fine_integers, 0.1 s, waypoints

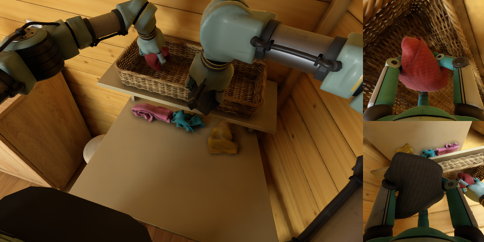R 530 -141 491, 38 8 -92, 58 75 30, 16, tips 0 -21 146, 13 7 147, -12 6 147. L 764 83 381, 47 0 -88, 87 -14 47, 25, tips 0 25 146, 15 -8 146, -17 -10 146. Base. Camera 118 -174 874, 60 13 -79, 29 -95 7
53042,-14118,49128,9512,26228,2983,1642,0,-2116,14647,1254,688,14672,-1178,589,14670,76390,8290,38143,20929,18146,5253,2478,0,2502,14592,1473,-821,14624,-1678,-952,14606,0,0,0

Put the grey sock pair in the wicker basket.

53041,-14121,49134,9513,26228,2983,1306,0,-2055,14627,987,581,14571,-1008,556,14607,76049,8429,37086,21046,18285,5072,2293,0,2477,14581,1361,-818,14590,-1561,-936,14572,20,-2,-3
